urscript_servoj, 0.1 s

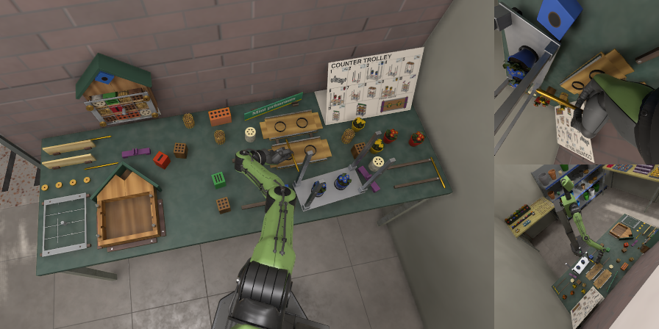R joints -6 51 46 -87 -49, 73 -725 154, -80 -56 22, -9 -24 -97, 0, tips 17 38 105, 19 53 107, 6 44 66, -10 36 62. Torso joints 802. Base. Camera 96 -130 1381, 11 -37 -92, -96 -27 -1
servoj([-0.1043, 0.8917, 0.8112, -1.5169, -0.8560])
rq_move(255)
set_thumb([0.017, 0.038, 0.105])
set_index([0.019, 0.053, 0.107])
set_middle([0.006, 0.044, 0.066])
set_ring([-0.010, 0.036, 0.062])
set_torso([0.802])
set_base([0.000, 0.000, 0.0000])

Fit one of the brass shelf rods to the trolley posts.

servoj([-0.1506, 0.8905, 0.8671, -1.5480, -0.8311])
set_thumb([0.021, 0.057, 0.093])
set_index([0.023, 0.034, 0.093])
set_ring([-0.010, 0.036, 0.061])
set_base([0.000, 0.000, 0.0002])
